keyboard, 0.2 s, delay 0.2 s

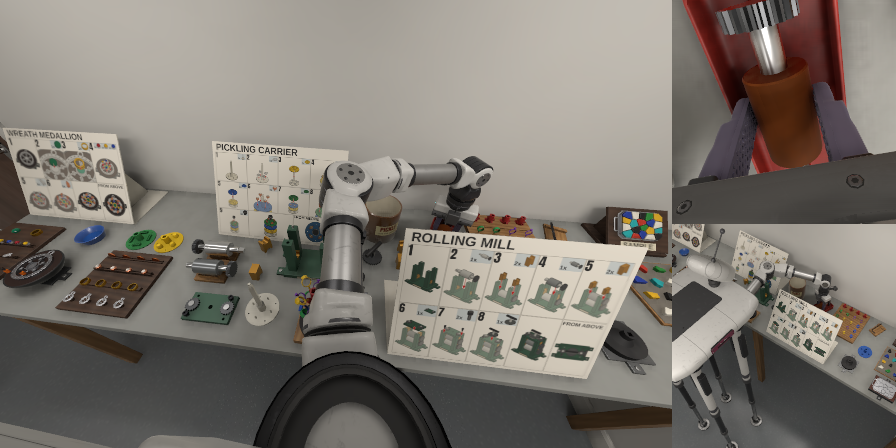R 346 538 484, 0 100 -2, 88 -1 -48, 43. Base. Head 9 46. Camera 1458, 0 72 70, 100 0 0

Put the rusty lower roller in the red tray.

> f1 x10
